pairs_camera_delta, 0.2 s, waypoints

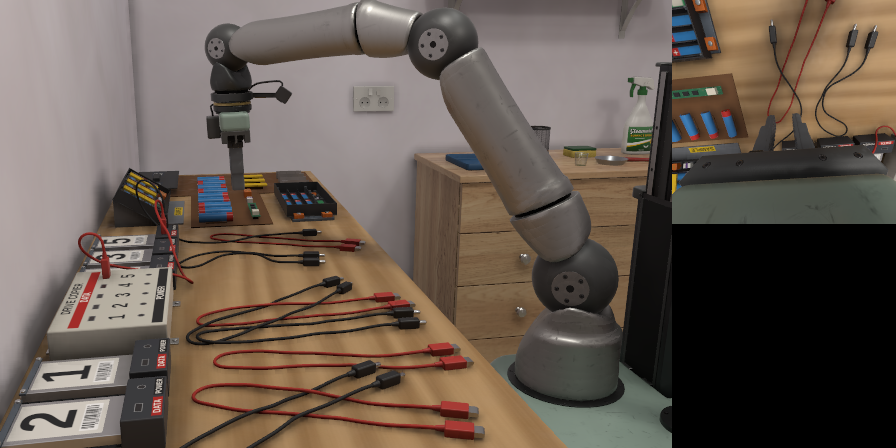R -170 -74 1198, 3 97 26, 19 25 -95, 24. Camera 335, 0 -97 -25

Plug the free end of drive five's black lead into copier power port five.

position x=+22 y=+4 z=+9 rotation rx=+1.5 ry=+2.3 rz=-8.7
